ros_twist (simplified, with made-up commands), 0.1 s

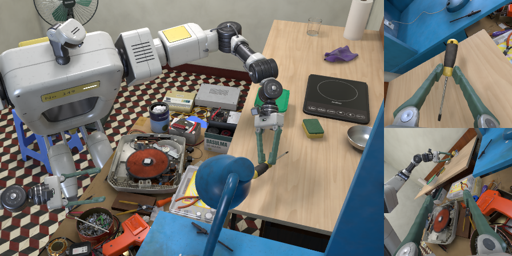R 491 -28 84, 12 98 -14, 79 -18 -58, 80. L 677 517 102, 63 -44 -64, -78 -30 -55, 25. Camera 1375 -150 988, -69 37 -62, 47 88 0

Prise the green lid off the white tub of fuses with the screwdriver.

right_twist: {linear: {x: 0.006, y: 0.229, z: 0.069}, angular: {x: -0.09, y: 0.53, z: 0.14}}
right_gripper: {position: 0.080}
left_twist: {linear: {x: -0.179, y: -0.140, z: 0.043}, angular: {x: 0.08, y: -0.21, z: -0.44}}
left_gripper: {position: 0.000}
